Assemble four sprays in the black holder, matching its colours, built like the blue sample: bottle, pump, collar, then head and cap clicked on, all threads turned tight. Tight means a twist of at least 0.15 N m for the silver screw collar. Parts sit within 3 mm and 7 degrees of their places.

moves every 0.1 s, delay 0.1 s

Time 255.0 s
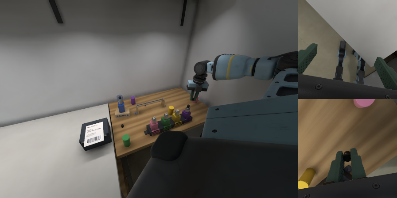C534 R572590387500600501600500491014e613520323 L418546244500600500554500584110e405507170 E443534

R461476472499484500500
R462477469499484501500
R463480466499483500500
R465482463500483500500
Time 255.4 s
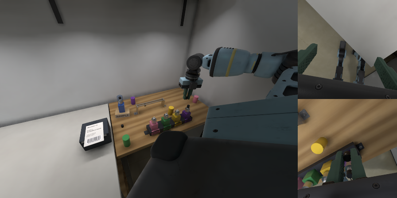C534 R555580374500600500599500515014e613519323 L418547244500600500554500584110e405507170 E443534

R468486461500483500500e499503502
R474493464499486501500
R480501470499489501500
R488507481499493500500
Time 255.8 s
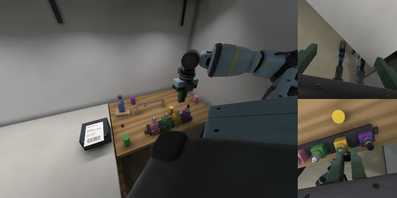C534 R544576359500600501593500536014e613519323 L418546244500600500554500584110e405507170 E443534

R494509491499496500500
R498506496
hold
R500500500
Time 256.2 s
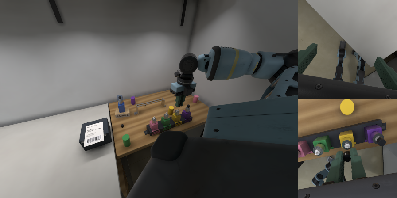C534 R542579356500600500592500540014e612520324 L418546244500600500554500584110e405507170 E443534

hold
hold
R500502501
R499505502
R499508501
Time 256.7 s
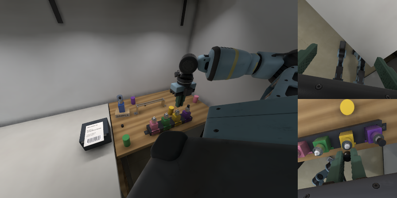C534 R542580357500600500592500539014e612520324 L418546244500600500554500584110e405507170 E443534

R499510500
R500510500
R500508500
R500507500
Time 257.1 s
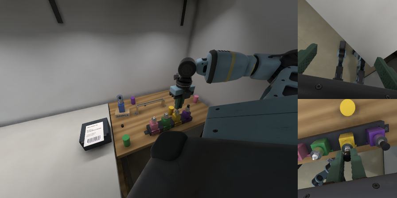C534 R542584357500600500592500539014e612520325 L418546244500600500554500584110e405507170 E443534

R500507500
R500507501
R500507500
R500507500
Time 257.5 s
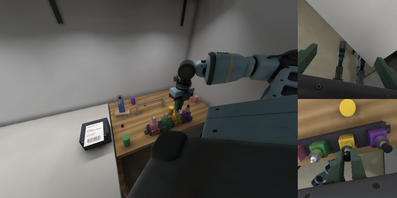C534 R542586357500600500592500539014e612520325 L418546244500600500554500584110e405507170 E443534

R500507500500500500500
R500507500
hold
hold
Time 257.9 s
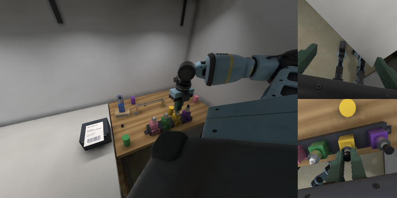C534 R542587357500600500592500539014e612520325 L418546244500600500554500584110e405507170 E443534

R500502500
R500501500500500500512
R500500500
hold
hold
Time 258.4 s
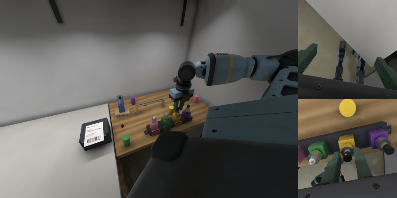C534 R542587357500600500592500539026e612520325 L418546244500600500554500584110e405507170 E443534

R500499501
R498496504
R495493509
R489492521e490512517
R481493532500500500508
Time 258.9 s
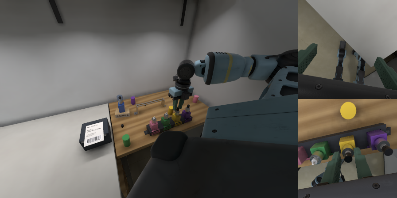C534 R541584360500600500592500539026e610522329 L418546244500600500554500584110e405507170 E443534

R473495539
R468498541
R464502540
R461505536
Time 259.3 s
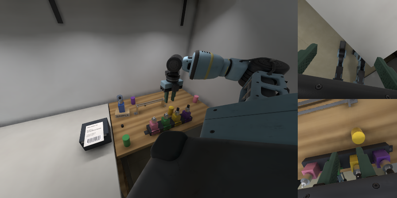C534 R529583377500600500592500539034e595534344 L418546244500600500554500584110e405507170 E443534

R458509531
R455512527
R454518523e448533518
R456523518501501500500e453524512
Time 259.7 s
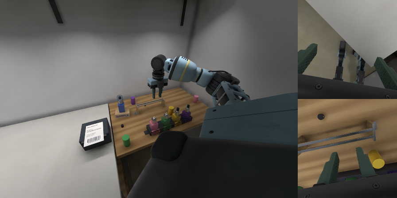C534 R510587389500600499592501539034e574551354 L418546244500600500554500584110e405507170 E443534

R464528512e464518507
R473530508
R485525505
R494517502
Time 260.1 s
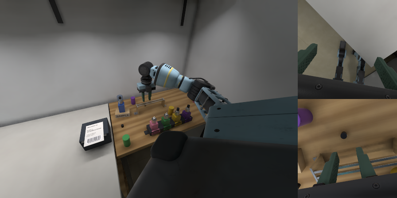C534 R496599394500600499592500539034e562558356 L418546244500600500554500584110e405507170 E443534

R499509500
hold
hold
R500500503
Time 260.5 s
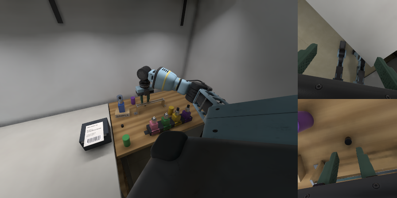C534 R496603394500600500592500539034e562559356 L418546244500600500554500584110e405507170 E443534

R500501505
R499504506
R499507506
R499511505
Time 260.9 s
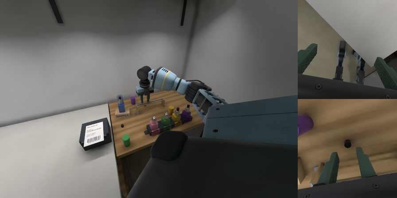C534 R496604396500600500592500539034e561559356 L418546244500600500554500584110e405507170 E443534

R500515504
R500515502
R500512501
R500506500
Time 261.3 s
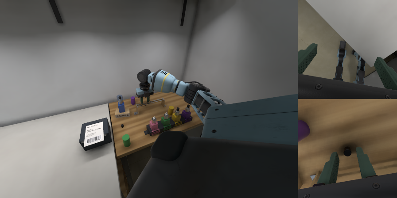C534 R496610398500600500592500539034e560561356 L418546244500600500554500584110e405507170 E443534

R500503500
hold
hold
R500500500500500500466
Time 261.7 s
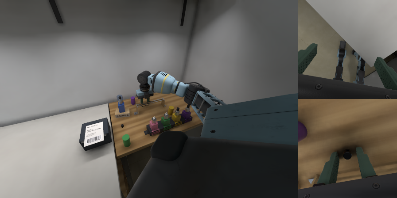C534 R496611398500600500592500539034e560561356 L418546244500600500554500584110e405507170 E443534

hold
hold
hold
hold
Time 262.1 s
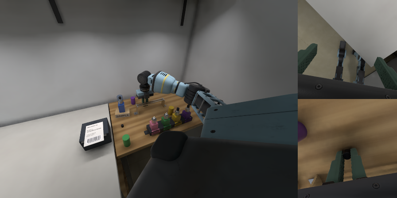C534 R496611398500600500592500539014e560561356 L418546244500600500554500584110e405507170 E443534

hold
R500494500
R500486499
R501475498
R503466495
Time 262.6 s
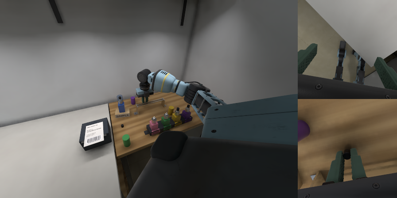C534 R496605397500600500592500539014e561560356 L418546244500600500554500584110e405507170 E443534

R507460490
R511457484
R515459477
R518464471
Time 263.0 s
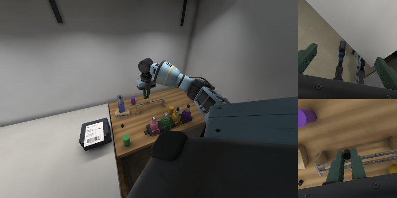C534 R500587391499600501592500539014e566554356 L418546244500600500554500584110e405507170 E443534

R522472466
R524479462
R526487459
R527492457
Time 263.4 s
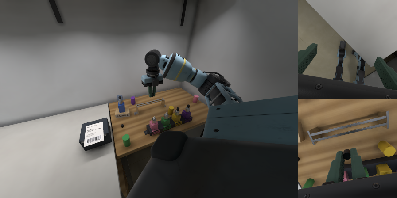C534 R510577375500600501592500539014e580546353 L418546244500600500554500584110e405507170 E443534

R527497456
R526501457
R524505460e533474477
R521506466
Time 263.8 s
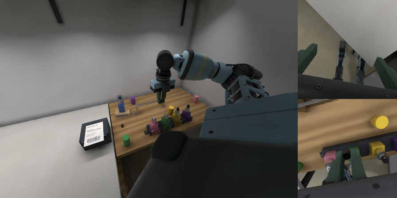C534 R521577357500600501592500539014e596534343 L418546244500600500554500584110e405507170 E443534

R515505476
R509504485
R504502493
hold
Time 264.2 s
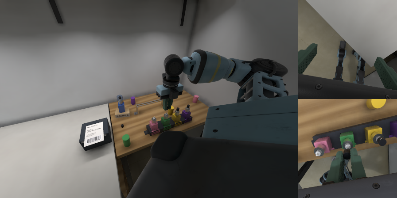C534 R525579350500600500592500539014e602529338 L418546244500600500554500584110e405507170 E443534

hold
hold
R500502500
R501504500500499500500
R501507500
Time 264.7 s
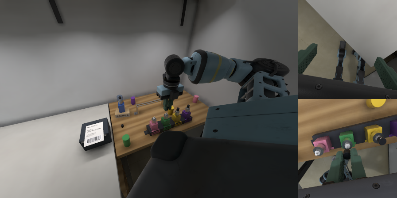C534 R526579349500600500592500539014e602529338 L418546244500600500554500584110e405507170 E443534

R500510500
R500510500
R500509500
R500507500
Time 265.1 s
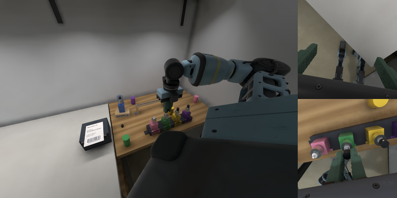C534 R526583349500600500592500539014e602529338 L418546244500600500554500584110e405507170 E443534

R500507500
R500507500
R500508500
R500509501
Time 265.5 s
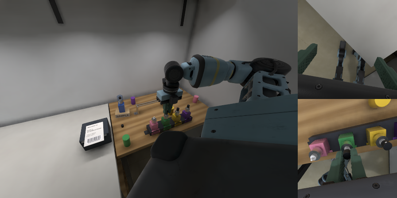C534 R526585350499600501592500539014e602528338 L418546244500600500554500584110e405507171 E443534

hold
R500505500
hold
hold
R500503501
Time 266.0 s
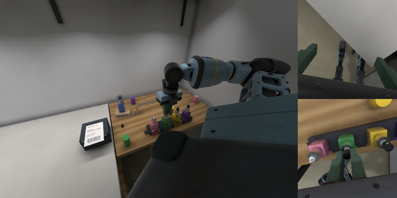C534 R526586350499600501592500539014e602528338 L418546244500600500554500584110e405507170 E443534

R500500501499500499512
hold
R500500500500500500500
hold
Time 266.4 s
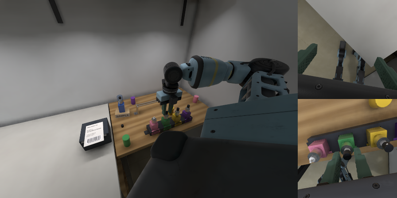C534 R526586350500600500592500539026e602529338 L418546244500600500554500584110e405507170 E443534

hold
R500494500
R499488500
R494483500
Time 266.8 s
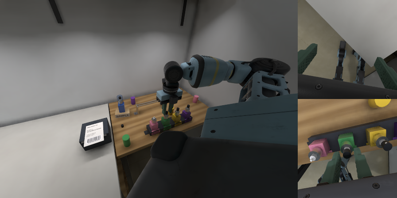C534 R526583349500600500592500539026e602529338 L418546244500600500554500584110e405507170 E443534

R486481500500500500508
R474486500
R463494500
R456504499
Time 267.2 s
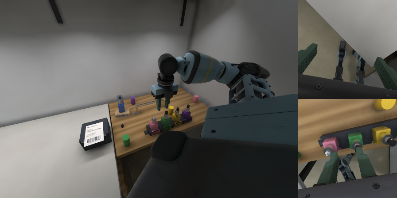C534 R515578350500600500592500539034e591538347 L418546244500600500554500584110e404507170 E443534

R451510499
R451515499e443537519
R451518499e447525512
R453520499e455511508
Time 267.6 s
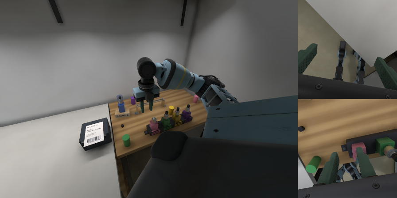C534 R494583349500600499592500539034e567554356 L418546244500600500554500584110e405507170 E443534

R453522500e458508505
R455524500e460511502
R456526500
R461526500
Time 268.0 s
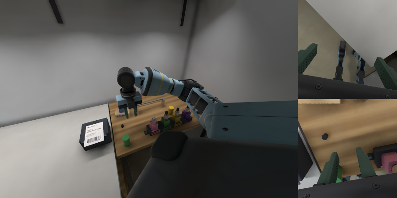C534 R474594349501600500592499539034e548559357 L418547244500600500554500584110e405507170 E443534

R468525500
R479520500
R489514500
R496507500
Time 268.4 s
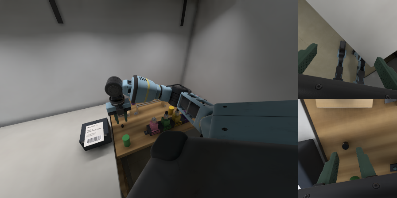C534 R464602349501600500592500539034e539563356 L418547244500600500554500584110e405507170 E443534

hold
hold
hold
R500503501
R500507501
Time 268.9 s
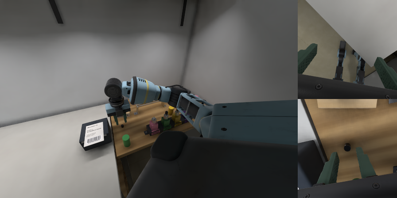C534 R464603349500600500592500540034e539564356 L418547244500600500554500584110e405507170 E443534

R500512500
R500516500
R500516500
R500512500
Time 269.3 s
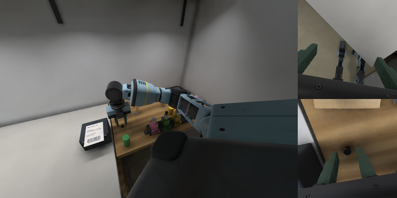C534 R464609349500600500592500540034e540566355 L418547244500600500554500584110e405507170 E443534

R500507500
R500503500
R500501500
R500500500500500500466
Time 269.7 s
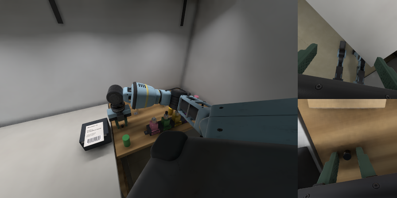C534 R464611349500600500592500539034e540567355 L418547244500600500554500584110e405507170 E443534

hold
R500500500
hold
hold
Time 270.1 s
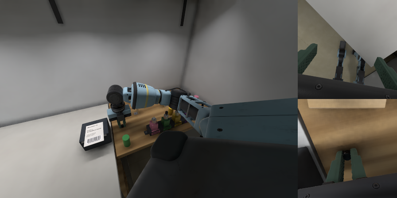C534 R464611349500600500592500540014e540567355 L418547244500600500554500584110e405507170 E443534

hold
R501494500
R504487499
R513477498
R523470497
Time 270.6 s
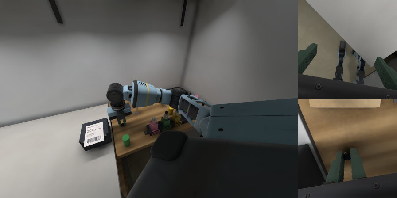C534 R467606349500600500592500539014e542565356 L418547244500600500554500584110e405507170 E443534

R532466496e527481506
R538466495
R542467494
R543469494
